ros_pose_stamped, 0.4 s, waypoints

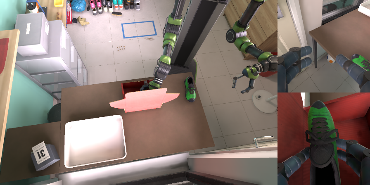R 701 -319 137, 39 -51 -77, -90 -37 -21, 39, tips 0 -28 144, 12 28 146, -12 29 146. L 549 268 248, 78 -31 -55, -37 -93 0, 43, tips 0 31 145, 12 -29 147, -12 -29 147. Base. Camera 1102 -293 1171, -37 -5 -93, -23 97 3
right_pose: {position: {x: 0.7008, y: -0.3195, z: 0.1372}, orientation: {x: 0.761, y: -0.552, z: 0.325, w: 0.098}}
right_gripper: {position: 0.0391}
right_thumb: {thumb_x: 0.0000, thumb_y: -0.0277, thumb_z: 0.1443}
right_index: {index_x: 0.0115, index_y: 0.0281, index_z: 0.1461}
right_middle: {middle_x: -0.0115, middle_y: 0.0290, middle_z: 0.1465}
left_pose: {position: {x: 0.5488, y: 0.2679, z: 0.2480}, orientation: {x: 0.864, y: -0.165, z: 0.467, w: 0.088}}
left_gripper: {position: 0.0431}
left_thumb: {thumb_x: 0.0000, thumb_y: 0.0308, thumb_z: 0.1451}
left_index: {index_x: 0.0115, index_y: -0.0294, index_z: 0.1465}
left_middle: {middle_x: -0.0115, middle_y: -0.0294, middle_z: 0.1465}
base: {forward: 0.0000, left: 0.0000, turn_left: 0.000}

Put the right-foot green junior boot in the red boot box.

right_pose: {position: {x: 0.6995, y: -0.3193, z: 0.0425}, orientation: {x: 0.761, y: -0.552, z: 0.326, w: 0.097}}
right_gripper: {position: 0.0241}
right_thumb: {thumb_x: 0.0000, thumb_y: -0.0107, thumb_z: 0.1393}
right_index: {index_x: 0.0115, index_y: 0.0121, index_z: 0.1411}
right_middle: {middle_x: -0.0115, middle_y: 0.0110, middle_z: 0.1405}
left_pose: {position: {x: 0.5489, y: 0.2680, z: 0.2479}, orientation: {x: 0.864, y: -0.165, z: 0.467, w: 0.088}}
left_gripper: {position: 0.0435}
left_thumb: {thumb_x: 0.0000, thumb_y: 0.0311, thumb_z: 0.1452}
left_index: {index_x: 0.0115, index_y: -0.0297, index_z: 0.1466}
left_middle: {middle_x: -0.0115, middle_y: -0.0297, middle_z: 0.1466}
base: {forward: 0.0001, left: -0.0002, turn_left: 0.000}
